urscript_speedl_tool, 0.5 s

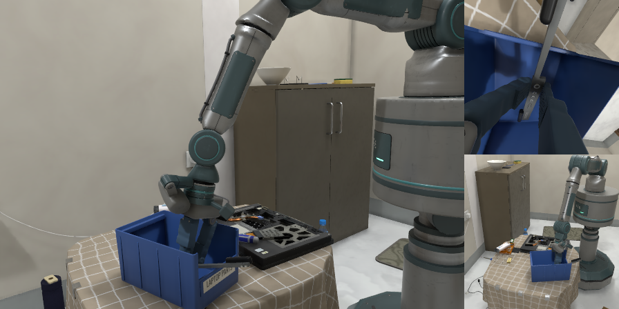R -107 355 687, -21 97 -13, -62 -24 -75, 20. Camera 420, 0 18 98, 100 3 0

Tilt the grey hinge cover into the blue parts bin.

speedl(in_tool([0.000, 0.001, -0.003, 0.00, 0.00, 0.00]), a=5)
rq_move(151)
